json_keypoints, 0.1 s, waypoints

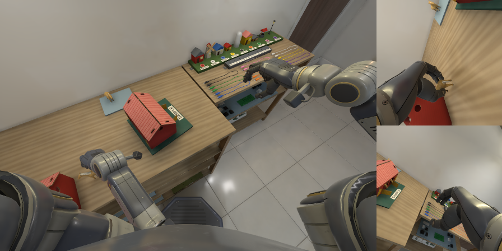R 470 -216 1159, 33 18 -93, 80 46 38, 48, tips 15 15 125, 24 78 126, 6 78 125, -10 40 66, -21 39 60. L 265 356 918, -30 44 -85, -82 -57 0, 19, tips 14 -30 124, 24 -65 125, 7 -63 125, -10 -43 56, -22 -42 51. Base. Head 0 58. Camera 100 -2 1509, 53 0 -85, 0 -100 0
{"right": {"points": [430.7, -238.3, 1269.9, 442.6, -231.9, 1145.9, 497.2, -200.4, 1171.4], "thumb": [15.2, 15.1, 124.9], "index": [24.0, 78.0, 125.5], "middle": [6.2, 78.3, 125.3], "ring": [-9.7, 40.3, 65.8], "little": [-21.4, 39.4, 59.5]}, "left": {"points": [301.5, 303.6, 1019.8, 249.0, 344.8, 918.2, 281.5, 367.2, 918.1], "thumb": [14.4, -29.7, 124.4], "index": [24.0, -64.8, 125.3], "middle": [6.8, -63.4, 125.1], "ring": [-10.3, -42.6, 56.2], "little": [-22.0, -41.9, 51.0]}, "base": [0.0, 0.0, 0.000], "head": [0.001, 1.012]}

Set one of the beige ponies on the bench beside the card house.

{"right": {"points": [431.3, -237.1, 1269.9, 443.5, -230.7, 1146.0, 497.7, -199.5, 1171.3], "thumb": [15.3, 15.2, 124.9], "index": [24.2, 78.0, 125.5], "ring": [-9.7, 40.4, 65.7], "little": [-21.0, 39.4, 59.6]}, "left": {"points": [299.2, 302.6, 996.7, 253.0, 348.3, 895.0, 274.2, 362.5, 894.9], "thumb": [16.0, -39.1, 121.7], "index": [23.3, -59.8, 124.1], "middle": [6.4, -57.8, 123.0], "ring": [-10.4, -43.0, 56.1], "little": [-21.4, -41.3, 51.1]}, "base": [-0.4, 0.7, 0.000], "head": [0.002, 1.011]}
